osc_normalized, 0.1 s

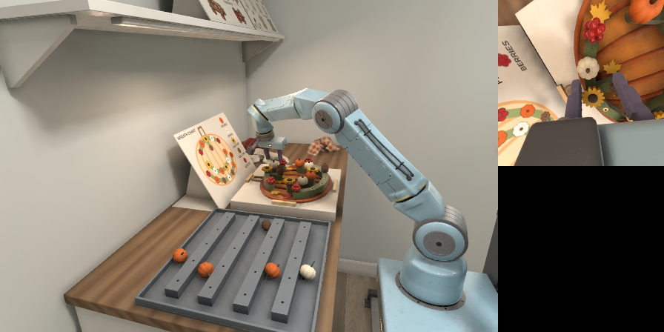R 592 -328 982, -6 -31 -95, -98 21 -1, 43. Base. Camera 291 802 1363, 30 -89 -34, -95 -31 -4

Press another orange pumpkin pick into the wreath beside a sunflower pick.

[-0.021, 0.081, 0.022, 0.048, -0.006, 0.208, -0.20, 0.000, 0.000, 0.000]
